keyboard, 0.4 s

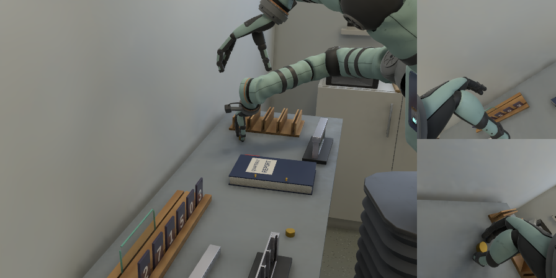R 109 558 1504, 0 100 0, -14 0 99, 31, tips 13 18 104, 18 61 105, 3 61 105. L 79 228 1042, 0 100 0, 100 0 -3, 81, tips 13 10 103, 18 -89 104, 3 -90 105. Base. Camera 571, 0 35 94, 100 -1 0

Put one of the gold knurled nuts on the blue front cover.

R> f2 x14 thumb 0 4 0 index 0 -6 0 middle 0 -6 0
